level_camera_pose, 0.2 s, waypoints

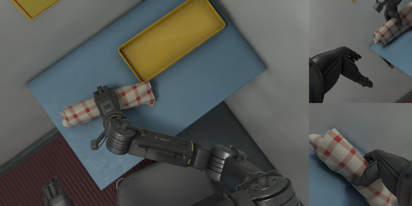R -163 1235 153, -8 98 17, -41 -19 89, 50, tips 15 8 104, 17 71 105, 3 70 106, -11 70 102, -23 69 92. L -273 1206 -107, -25 89 38, 43 46 -78, 75, tips 13 5 105, 17 -81 107, 3 -83 105, -11 -83 102, -23 -82 89. Base. Camera 1296, -1 99 12, 100 1 0
R459809288492598517459481589050t500500500i500500500m500500500r500500500l500500500 L432801223475589538543546422075t500500500i500500500m500500500r500500500l500500500 B500500500

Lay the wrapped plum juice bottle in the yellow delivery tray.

R459808288492598517459481589035t502545484i500475496m500487498r501495499l500498500 L432801223474589538543546422075i501497499r500501500
